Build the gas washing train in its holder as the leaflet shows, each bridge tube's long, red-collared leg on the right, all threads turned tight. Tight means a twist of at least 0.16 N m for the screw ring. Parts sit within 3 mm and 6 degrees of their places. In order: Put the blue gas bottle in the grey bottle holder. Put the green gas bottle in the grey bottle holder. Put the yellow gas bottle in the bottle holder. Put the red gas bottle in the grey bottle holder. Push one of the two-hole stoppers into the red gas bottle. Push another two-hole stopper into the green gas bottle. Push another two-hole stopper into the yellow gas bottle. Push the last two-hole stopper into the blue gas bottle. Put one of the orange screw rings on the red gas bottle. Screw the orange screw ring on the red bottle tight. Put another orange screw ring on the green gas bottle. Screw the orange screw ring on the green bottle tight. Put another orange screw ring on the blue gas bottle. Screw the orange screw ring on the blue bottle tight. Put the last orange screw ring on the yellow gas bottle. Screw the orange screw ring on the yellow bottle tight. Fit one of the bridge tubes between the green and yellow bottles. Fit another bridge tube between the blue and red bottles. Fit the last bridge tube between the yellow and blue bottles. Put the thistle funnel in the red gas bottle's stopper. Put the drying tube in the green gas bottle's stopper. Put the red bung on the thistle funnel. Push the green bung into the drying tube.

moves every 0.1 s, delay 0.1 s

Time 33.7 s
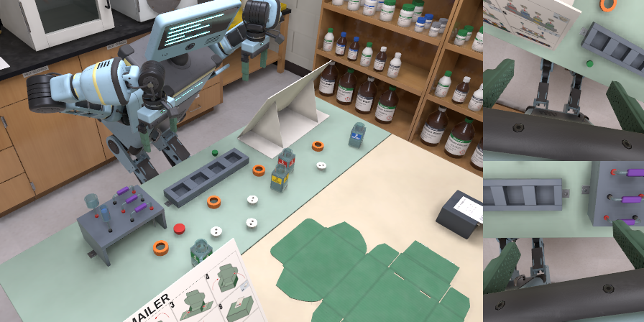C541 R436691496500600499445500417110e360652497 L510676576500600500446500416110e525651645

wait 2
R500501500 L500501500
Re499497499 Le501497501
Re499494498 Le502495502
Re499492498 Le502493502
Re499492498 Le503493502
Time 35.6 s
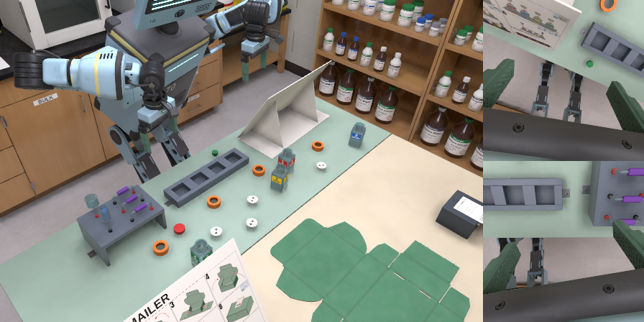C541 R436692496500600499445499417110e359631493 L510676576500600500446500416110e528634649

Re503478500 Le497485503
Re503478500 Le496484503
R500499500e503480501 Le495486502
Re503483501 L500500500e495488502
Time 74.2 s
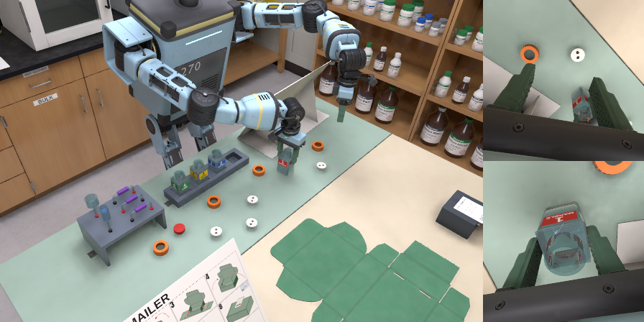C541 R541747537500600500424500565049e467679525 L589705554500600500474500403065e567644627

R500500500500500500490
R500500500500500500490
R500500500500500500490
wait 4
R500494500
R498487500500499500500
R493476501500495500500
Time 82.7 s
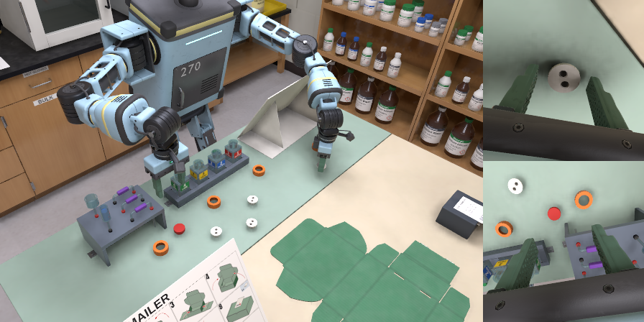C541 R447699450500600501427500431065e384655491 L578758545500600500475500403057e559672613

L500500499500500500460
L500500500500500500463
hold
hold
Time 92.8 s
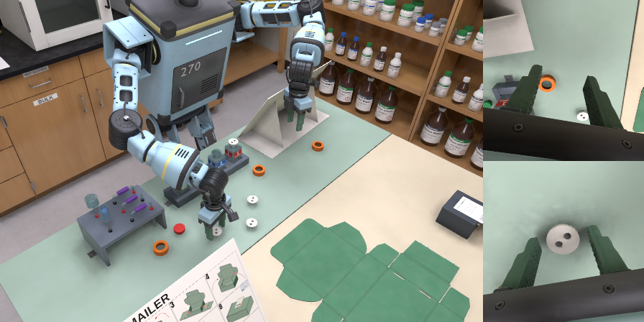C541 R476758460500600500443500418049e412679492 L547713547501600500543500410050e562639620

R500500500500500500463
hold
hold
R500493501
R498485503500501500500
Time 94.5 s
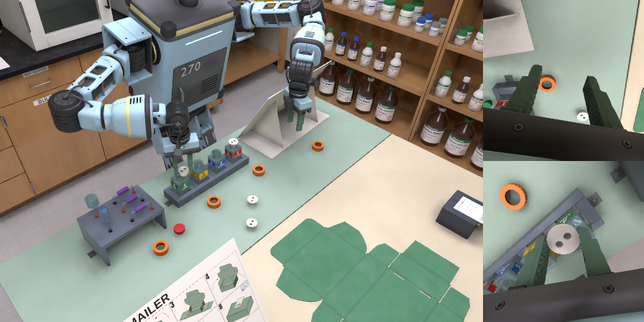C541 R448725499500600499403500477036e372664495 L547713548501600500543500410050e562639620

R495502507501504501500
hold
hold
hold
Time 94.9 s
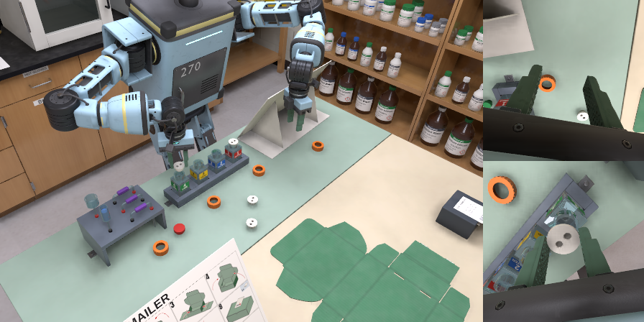C541 R445726503500600500401500485036e369664496 L547713547501600500543500410050e562639620

R499506501500499500500
R498512501
R498515501500499500500e499499500
R498513501500499500500e499500500
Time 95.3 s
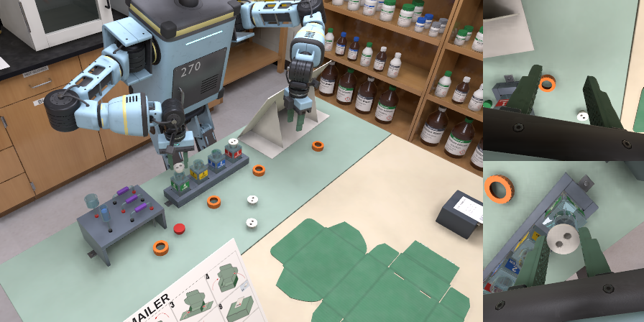C541 R445728504499600500401499484036e369665496 L547713547501600500543500410050e562639620

R499510500500499500500
R500509500
hold
R500504500
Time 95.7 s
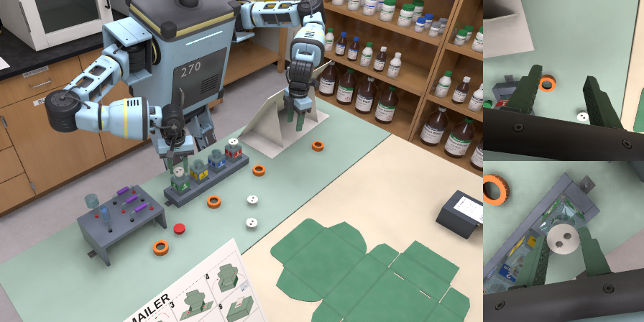C541 R444732504499600500402500483036e369666496 L547713548501600500543500410050e562639620

hold
hold
R500504500500500500510
R500503500500500500509
hold
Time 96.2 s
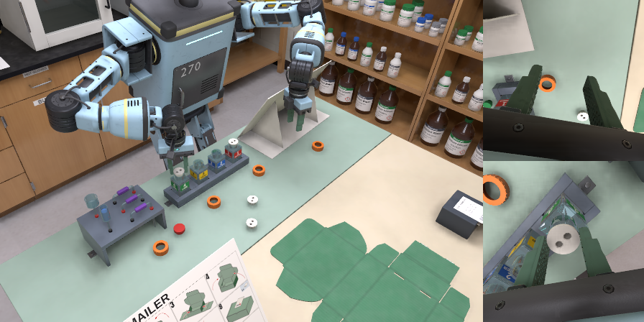C541 R444733504499600500402499482044e370666496 L547713548501600500543500410050e562639620

R500499500
hold
R500497500
R500494499
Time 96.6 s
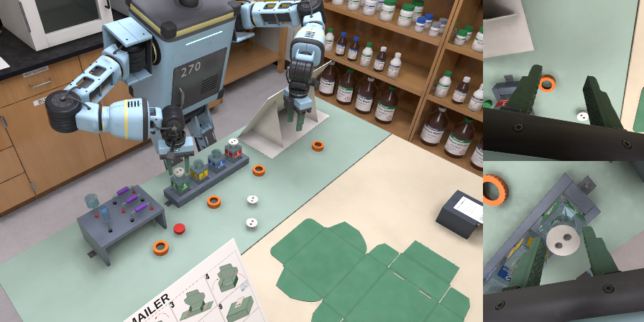C541 R444733504499600500402499483045e369666496 L547713548501600500543500410050e562639620

R500493499
R500493500
hold
hold
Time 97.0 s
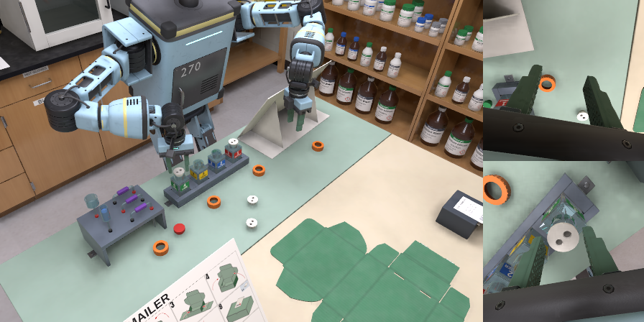C541 R444731504500600500402500483045e369665496 L547713547501600500543500410050e562639620

R500500500
R500500500500500500473
hold
hold
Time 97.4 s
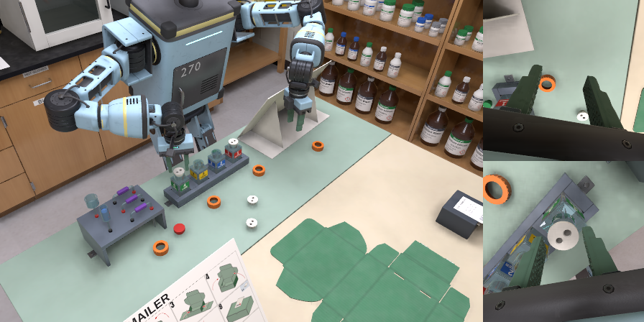C541 R444730504499600500402500483037e369665496 L547713547501600500543500410050e562639620

hold
R500502500
R500506500
R500511500
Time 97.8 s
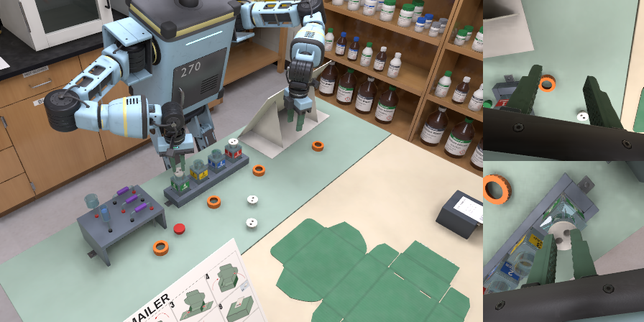C541 R444730504500600500402500483018e369665496 L547713547501600500543500410050e562639620

R500513500
R500517500
R500517500501500500500
R499516500
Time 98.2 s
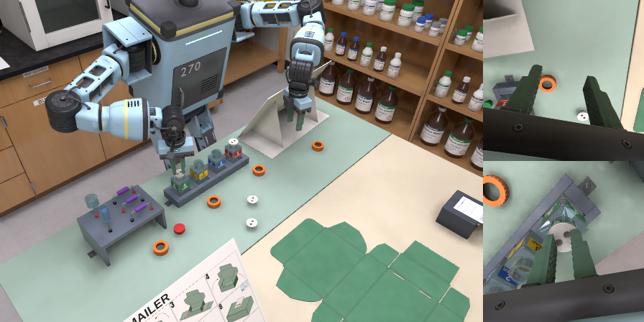C541 R444734504500600500402500483018e370666496 L547713548501600500543500410050e562639620

hold
hold
hold
hold
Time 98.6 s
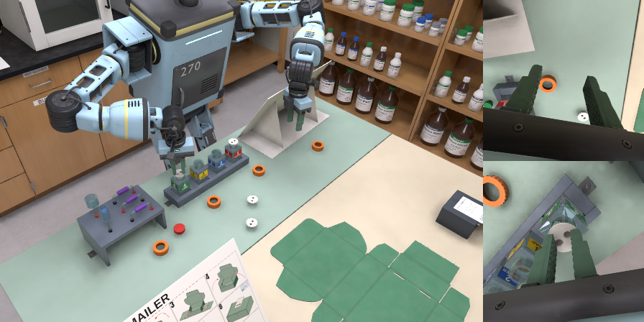C541 R444734504499600500402499483018e370666496 L547713548500600500543500410050e562639620

R500509500
R500502500
R501491499
R504480497500499499540
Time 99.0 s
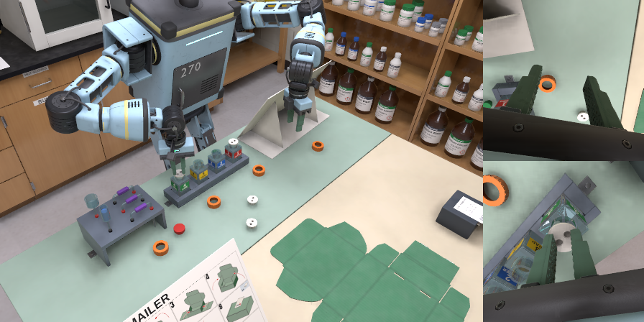C541 R444733504499600501402499483018e370667496 L547713547500600500543500410050e563639620

R513481493500496500500
R524492486500492500500
R537504478500489500500e536502488
R546512473500487500500e546504487
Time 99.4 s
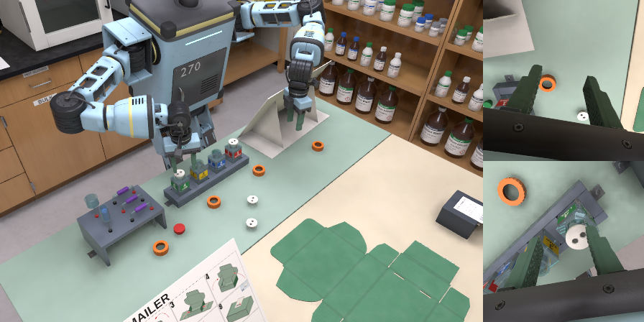C541 R452728499500600501403500475058e374666494 L547713548501600500543500410050e562639620

R552518471500485500500e551508489
R552521471500485500500e553511493
R553521470499485499500e554511497
R553522470499484499500e555511501
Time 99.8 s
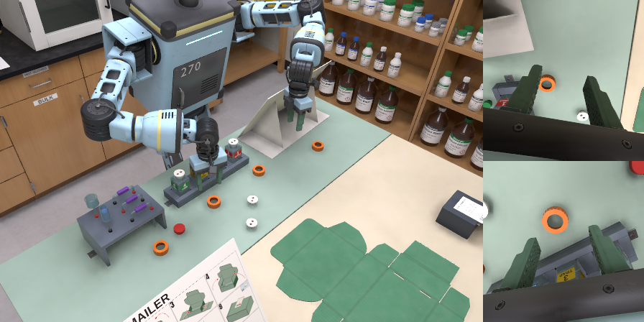C541 R474735487499600501411500455058e396668490 L547713547501600500543500410050e562639620

R551523470499484500500
R550521471499485500500
R545519474500487499500
R538516478500489499500
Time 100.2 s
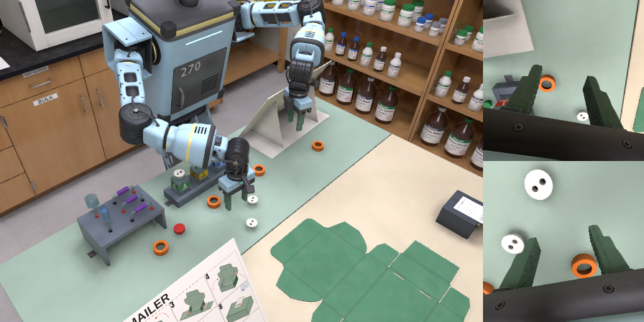C541 R496744475499600501423500436058e420674493 L548713547501600500543500410050e562639620

R528512483499492499500
R517508490499495500500
R508504494499498500500
hold
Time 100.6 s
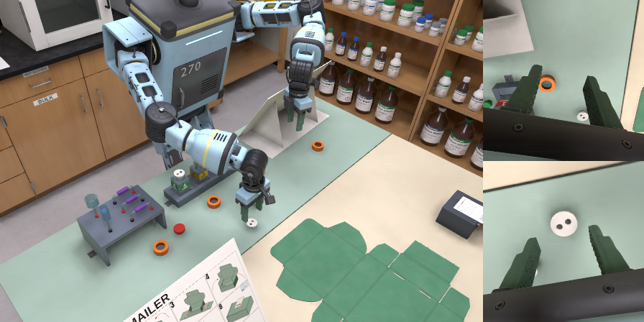C541 R506748469499600501430500428058e437677499 L548713547501600500543500410050e562639620

hold
hold
hold
R500505500
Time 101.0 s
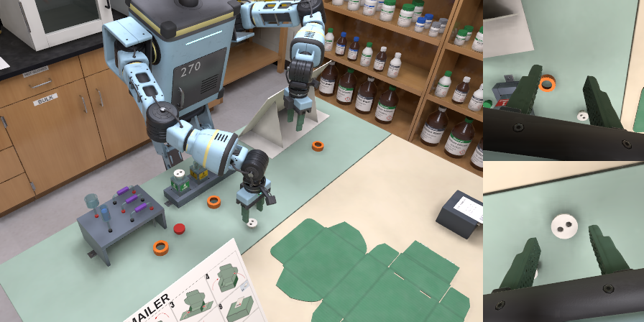C541 R506748469500600501430500428058e438677500 L547713547501600500543500410050e562639620

R499510500
R499516500
R499520500
R499519501
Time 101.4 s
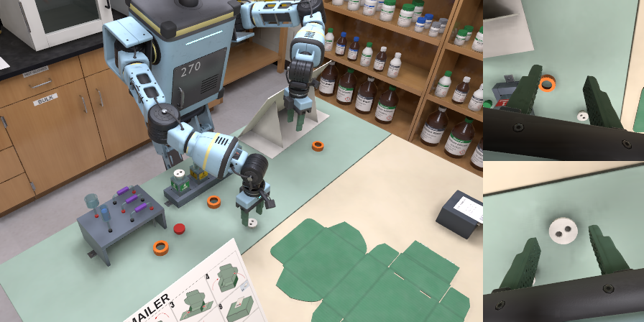C541 R506753469499600501430500428058e439679501 L547713547501600500543500410050e562639620

R499512500
R500506500
R500504500
hold
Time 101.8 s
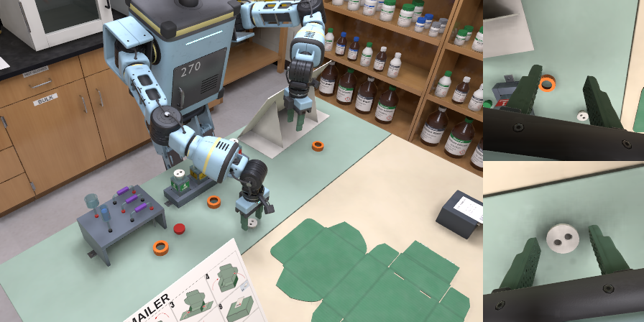C541 R505758469499600501430500428058e440682502 L547713547501600500543500410050e562639620

hold
R500500500499499500460
R500500500499499500460
R500500500500500500460
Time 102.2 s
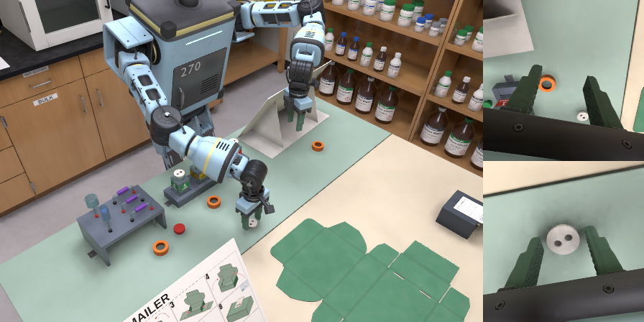C541 R506758469499600500431499428043e440682502 L547713547501600500543500410050e562639620

R500500500500501500463
hold
hold
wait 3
R499494500
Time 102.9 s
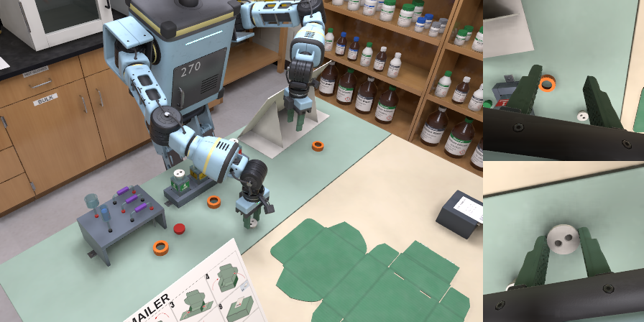C541 R506758469499600500430499428036e440682502 L547713547501600500543500410050e562639620

R498486502e492490493
R492479509501502500500e480485487
R483476518501504500500
R475476527501505500500
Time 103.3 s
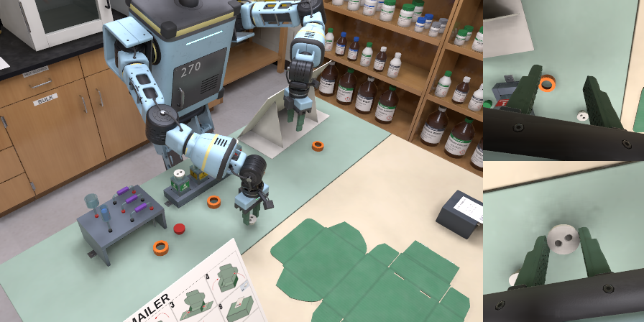C541 R504753470500600500430499429036e436679499 L548713547501600500543500410050e562639620

R471477532501507500500
R467477537501508500500
R463475540501509500500e457487491
R461474543501509501500e458485493
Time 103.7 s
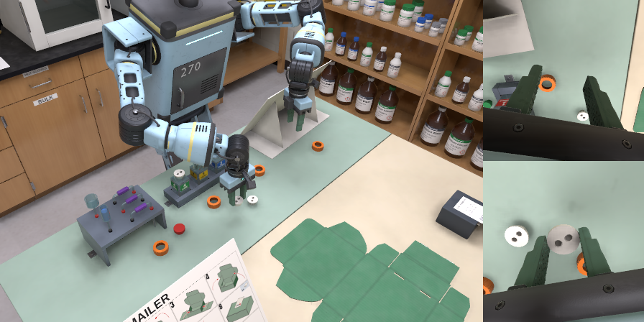C541 R492743483500600500423500436036e417674492 L547713547501600500543500410050e562639620

R461474543501509501500e462487496
R461475544501509501500e464490498
R462473542500510500500e467489500
R463479540501509501500e471492502
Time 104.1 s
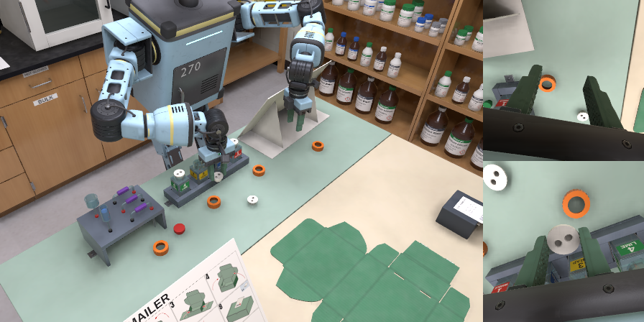C541 R476732501500600500415500447036e400668490 L547713547501600500543500410050e562639620

R467486536501508501500e475495502
R475493527501506501500
R484500518501504500500
R493501509500502500500
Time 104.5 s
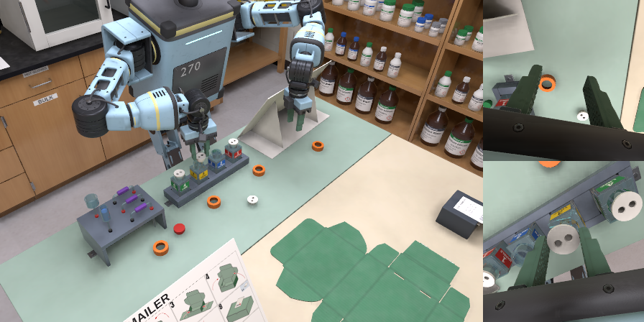C541 R462725516500600500410500457036e390666490 L547713548500600500543500410050e562639620

R497501503
hold
R500500500
hold
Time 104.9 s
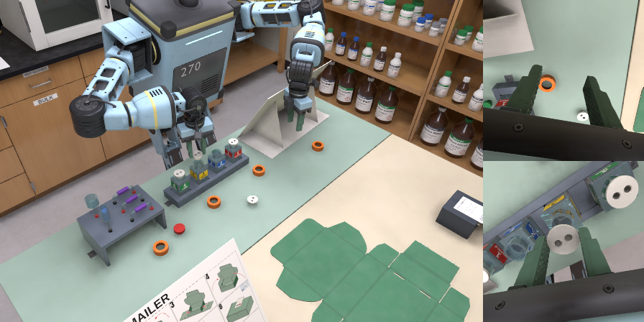C541 R460726518500600500409500459036e388666491 L547713547501600500543500410050e562639620

R501504500
R501510500500498500500
R501513500
R501513500500498500500
R501512500
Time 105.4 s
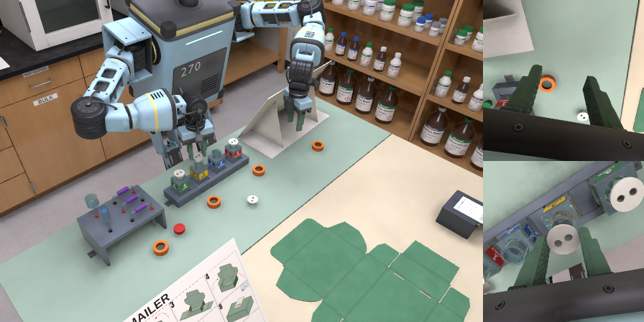C541 R460729518499600500410500457036e389668491 L547713547501600500543500410050e562639620

R500510500
R500506500
hold
hold
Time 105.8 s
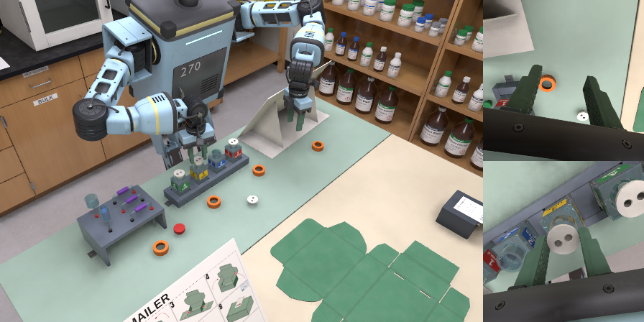C541 R460732518500600500410499456036e389669491 L547713548501600500543500410050e562639620

R500504500
hold
R500503500
R500501500501500500510
R500501500501500500509
hold
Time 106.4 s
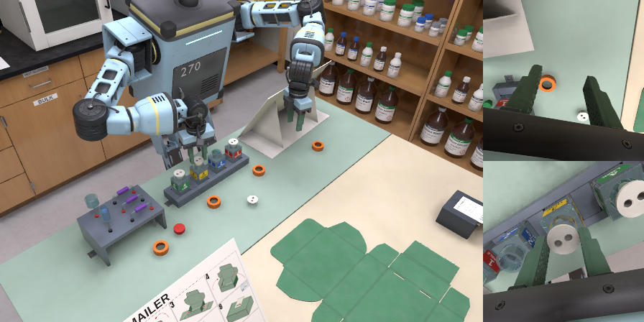C541 R460732518499600500410499456036e389669491 L547713548501600500543500410050e562639620

hold
hold
R500497500
R500492500500500500473
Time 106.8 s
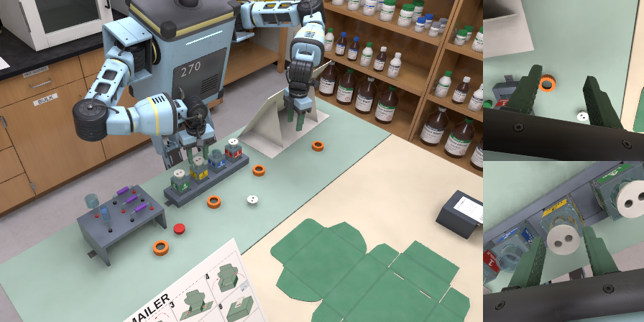C541 R460733518499600500410500456045e389669491 L547713548501600500543500410050e562639620

R500492500
hold
hold
hold
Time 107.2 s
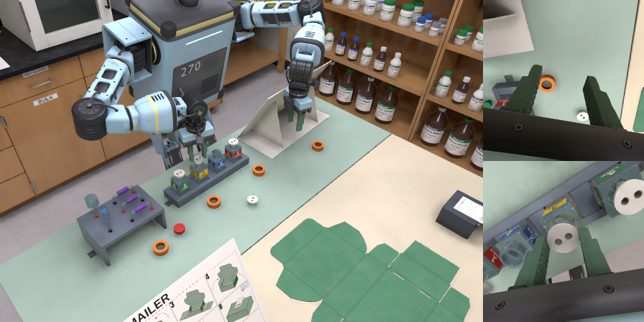C541 R460730518500600500410500456036e389669491 L547713547501600500543500410050e562639620

R500503500
R500507500
R500510500
R500512500
R500516500
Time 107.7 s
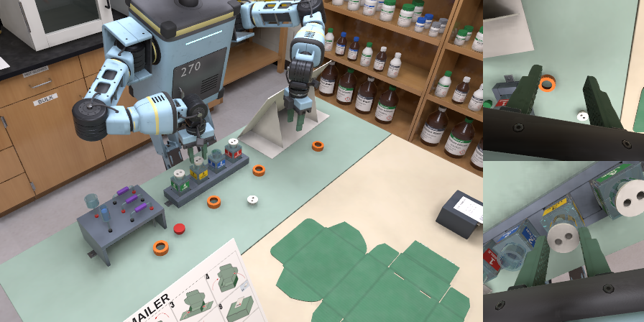C541 R460732518500600500410500456036e389669491 L547713548501600500543500410050e562639620

R500518500
R500515500
R500511500
hold
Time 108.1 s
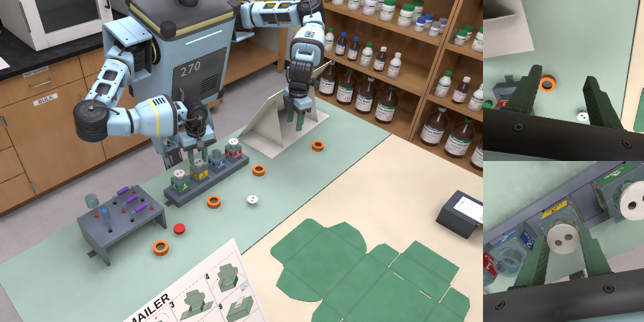C541 R460735518499600500410499456036e389671491 L547713548501600500543500410050e562639620

hold
R500514500
R500516500
hold
hold
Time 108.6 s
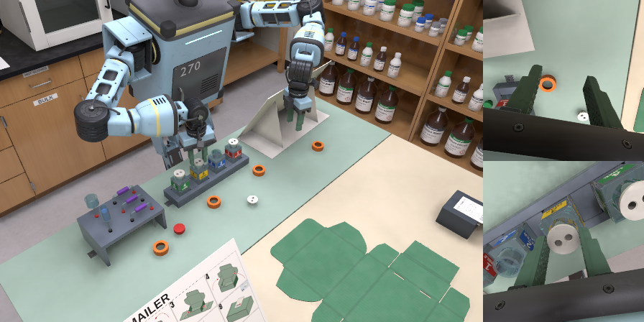C541 R460735518499600499410499456036e390671491 L547713548501600500543500410050e562639620

R500510500e498500500
R500502500
R501489499501499499500
R505478497501498499522
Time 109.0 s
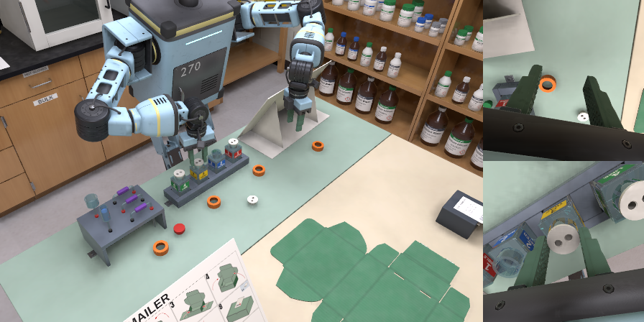C541 R460735518498600500410498456036e390670491 L547713548500600500543500410050e562639620

R514480493500493499500
R524493489500488500500
R533507484500484500500
R539516481500481500500
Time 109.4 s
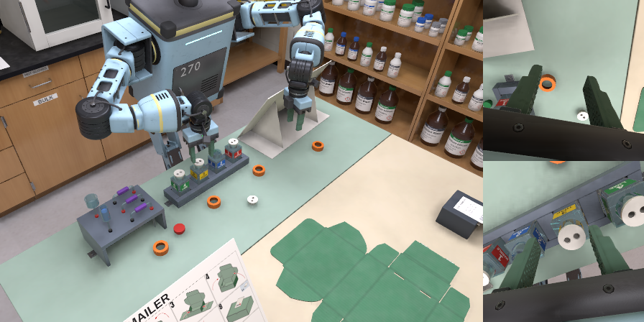C541 R466728516499600500415500447058e394668490 L547712548501600500543500410050e562639620

R545523478500477500500e541507501
R551526476500474500500e546508503
R554527474499474499500e548510507
R552528475499474499500e548512510
